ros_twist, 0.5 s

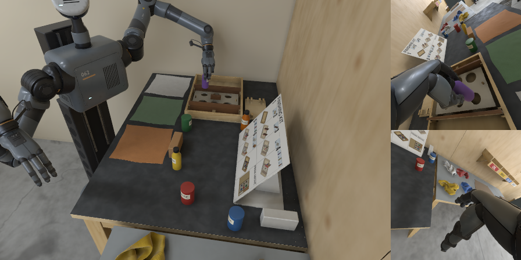R 337 -401 1067, 0 0 -100, 100 0 0, 96, tips 17 -13 122, 29 106 123, 6 107 125, -18 107 121. L 284 551 980, -1 -1 -100, -74 67 0, 32, tips 17 -22 123, 26 -70 125, 6 -69 124, -14 -43 56. Base. Camera 1054 -528 1679, -47 61 -64, 78 62 1

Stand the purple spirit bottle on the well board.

right_twist: {linear: {x: 0.000, y: 0.000, z: 0.000}, angular: {x: 0.00, y: 0.00, z: 0.00}}
right_gripper: {position: 0.096}
right_thumb: {thumb_x: 0.000, thumb_y: 0.000, thumb_z: 0.000}
right_index: {index_x: 0.000, index_y: 0.000, index_z: 0.000}
right_middle: {middle_x: 0.000, middle_y: 0.000, middle_z: 0.000}
right_ring: {ring_x: 0.000, ring_y: 0.000, ring_z: 0.000}
left_twist: {linear: {x: -0.001, y: 0.000, z: -0.066}, angular: {x: 0.00, y: 0.00, z: 0.00}}
left_gripper: {position: 0.017}
left_thumb: {thumb_x: 0.000, thumb_y: 0.000, thumb_z: 0.000}
left_index: {index_x: 0.000, index_y: 0.000, index_z: 0.000}
left_middle: {middle_x: 0.000, middle_y: 0.000, middle_z: 0.000}
left_ring: {ring_x: 0.000, ring_y: 0.000, ring_z: 0.000}
cmd_vel: {linear: {x: 0.000, y: 0.000}, angular: {z: 0.000}}
